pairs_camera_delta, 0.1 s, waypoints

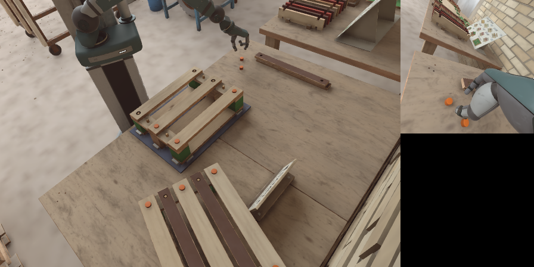R 211 -446 1368, 12 62 77, 99 -13 -4, 20, tips 15 23 125, 15 72 125, 7 43 74. Base. Camera 1738, -12 -62 -77

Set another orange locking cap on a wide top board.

position x=+11 y=+12 z=+32 rotation rx=+0.0 ry=-0.1 rz=-0.9 grip=+1 thumb thumb_x=+0 thumb_y=+0 thumb_z=+0 index index_x=+0 index_y=+0 index_z=+0 middle middle_x=+0 middle_y=+0 middle_z=-1 | base forward=+0 left=+0 turn_left=+0.0
